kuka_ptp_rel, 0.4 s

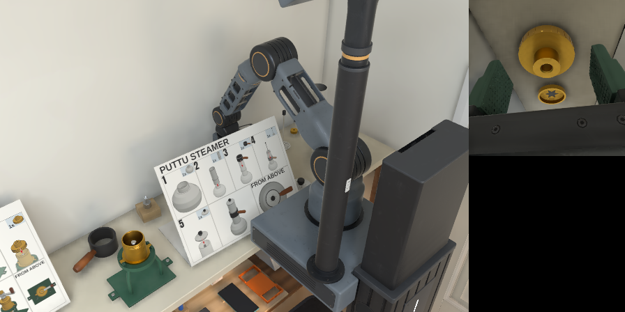R joints 0 47 101 1 32 -94, 521 0 53, 0 1 -100, -100 -6 0, 84. Torso joints 573. Base. Camera -506 782 1040, 63 -50 -60, -63 -77 -2

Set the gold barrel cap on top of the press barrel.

PTP_REL {A1 -0.81, A2 4.77, A3 -2.01, A4 -0.56, A5 -2.44, A6 0.76}
